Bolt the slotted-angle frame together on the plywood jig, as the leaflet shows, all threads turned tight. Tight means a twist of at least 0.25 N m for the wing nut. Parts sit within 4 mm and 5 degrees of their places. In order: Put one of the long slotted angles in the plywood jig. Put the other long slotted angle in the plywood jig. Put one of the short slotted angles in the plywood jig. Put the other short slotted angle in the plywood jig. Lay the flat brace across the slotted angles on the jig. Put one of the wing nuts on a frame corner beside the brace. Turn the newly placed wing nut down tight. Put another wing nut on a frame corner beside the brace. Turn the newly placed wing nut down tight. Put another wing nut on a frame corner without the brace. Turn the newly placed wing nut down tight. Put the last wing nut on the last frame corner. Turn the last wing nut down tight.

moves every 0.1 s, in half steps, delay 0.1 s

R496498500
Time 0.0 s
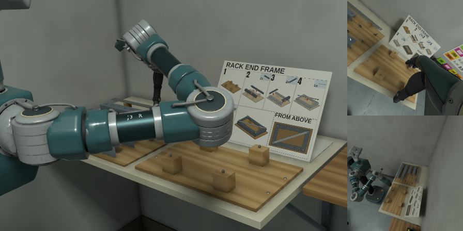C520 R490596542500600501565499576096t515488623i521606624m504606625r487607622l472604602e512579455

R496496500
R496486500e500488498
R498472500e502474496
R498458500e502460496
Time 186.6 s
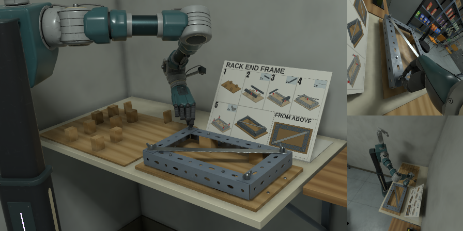C520 R505642609501600495521495402000t514540621i517558622m506543568r491540561l479540556e512550571

R502502496500542498500t504509498m500500497l500500498
R502502496500552498500t504510497i500491497m500500497r500501497l500501498
R502502496500560500500t506511497i501492498l500501498
R500502496500562500500m500501498r500501498l500501498
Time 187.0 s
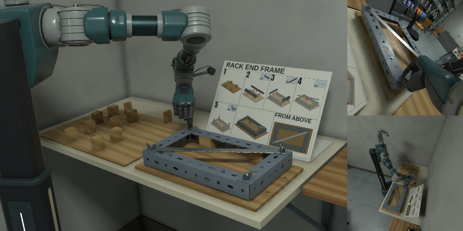C520 R505641609500600495488495401000t511540621i517557623m506543565r490540558l479540553e512550571

R498502496500562500500t509510497i501493498r499501499
R498504496500560500500t509504500i499498500m500501499r499501499l500501499
R498504498502558500500t509500501i498502501m500501501r500502500
R498504498502558498500t506500501i498501500m500500501l500500501
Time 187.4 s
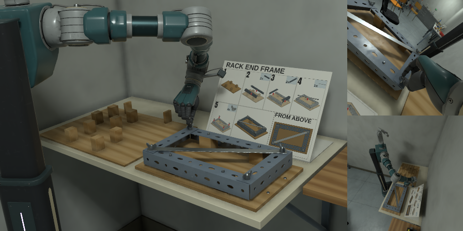C520 R505641608497600495447494415000t509542621i518556623m506544563r490541557l478541551e512550568

R496504500500558498500t507498502i499503501
R496504500500556500500t508496502i498504501m500500501r500500501
R496504502502546500500t509495503i498506502m500500502r500499502l501499502
R496504502502532500500t510494503m500499503r500499503l501499502
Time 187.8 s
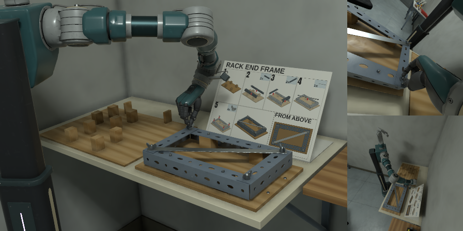C520 R506641608496600497419495442000t505542621i518555623m506544565r490543558l478541552e512550563

R496504504500522500500t510493503i497507502m500499504r500499503l501499503
R498500502500494500500t511495503i498506502m500499504r500499503
Rm500500503l500500502
Ri498506502m500500502r500500502
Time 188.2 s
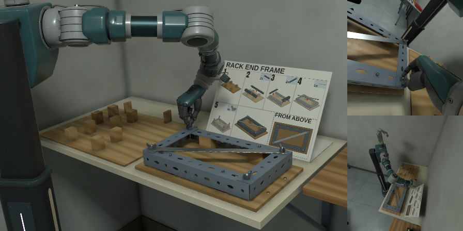C520 R506641608496600497416495446000t505542621i518555623m506543569r490541561l479540556e512549561

R496500502
hold
R496500502500504500500t510494503i498506502m500500501l500499501
R496500502500516500500r500499501
R496500502500526500500i498507502m500500501
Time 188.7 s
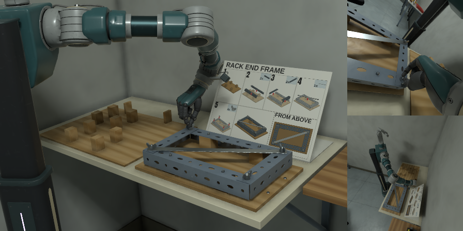C520 R506641608496600497416495446000t505542621i518555623m506543571r490541563l478540557e512549561

R496500502502530500500m500500501l501500501
R498500504502528498500
R498500504500524498500t512493503m500500501r500500501
R498500504500516500500
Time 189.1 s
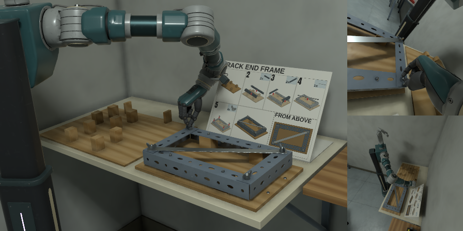C520 R506641607495600498407495463000t503543621i518554623m506543572r490540564l479539558e512548558

hold
R498500504502504500500
Rt512489504i497507502
hold
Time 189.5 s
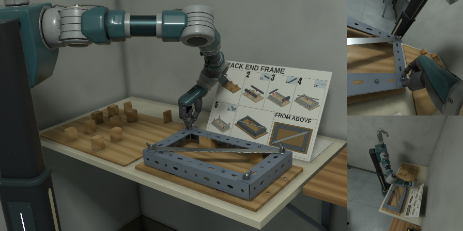C520 R506641607495600498405495468000t503543620i518554623m506543572r490540565l479539558e512548557

R498500506500492500500
R498500506500462500500
R498500506502436500500t508490503i498508502m500500501
R496500504500424500500t508488503i498509502r500500501l500500501
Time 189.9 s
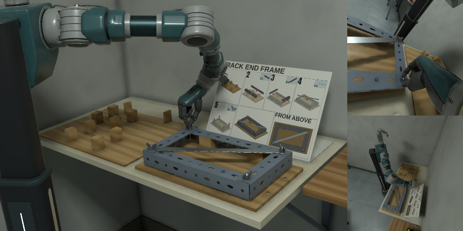C520 R506641607495600497410495458000t505542621i517554623m506543572r490540565l479539558e512549559

R498492502500434500500t508488503i498509502m500500501
R498470498500462500500t506482503i498515502m500500501l500500501
R499450490t506475503i498522501
R501446474t503476501i499520500
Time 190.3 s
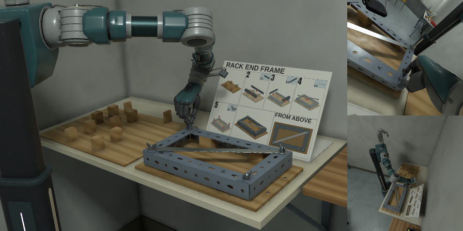C520 R505638608497600496436495424005t513533623i516563625m506543574r490540565l479539559e512550563

R500450462t501480500i500518500
R500454458t499483500i500516500
R500456456t499484500i500517500
R500456458t500485500i500514500
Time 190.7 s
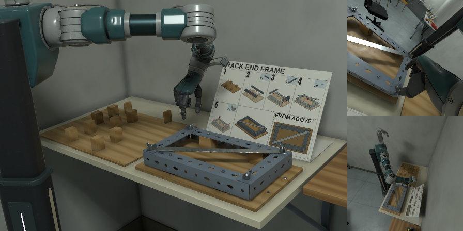C520 R506628601497600496436495423043t515506624i515587625m506543574r490540565l479539559e512546553

R500454458t500486499i500513499
R500454458
R500454456i500504499e491494448
R500456456e487496449
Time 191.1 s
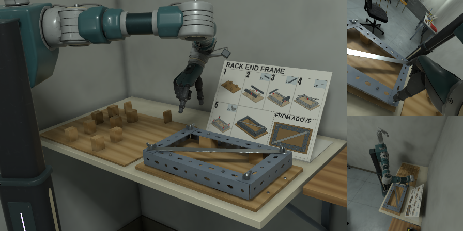C520 R507618593497600496436495423069t515489623i515604624m506543574r490540565l479539559e511543542

R500460460e487498455
R500466468
R499476478
R499488490
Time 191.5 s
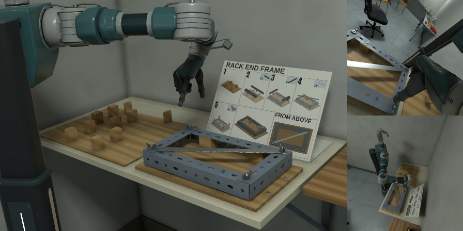C520 R507610584497600496436495423071t515488623i515605624m506543574r490540565l479539559e508542532

hold
R498500500
hold
hold
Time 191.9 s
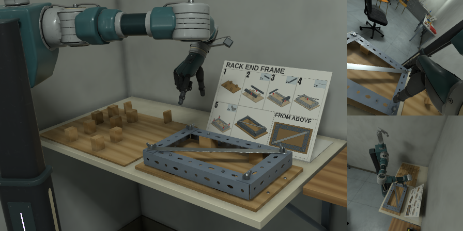C520 R507609583497600496436495423071t515488623i515605624m506543574r490540565l479539559e507542531

hold
hold
hold
hold
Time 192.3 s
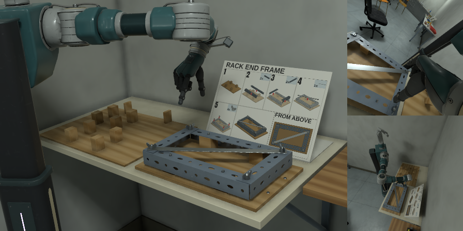C520 R507609583497600496436495423071t515488623i515605624m506543574r490540565l479539559e507542531

hold
hold
hold
hold
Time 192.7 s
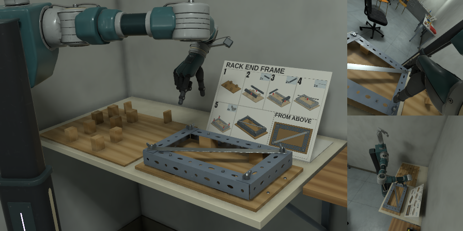C520 R507609583497600496436495423071t515488623i515605624m506543574r490540565l479539559e507542531

done
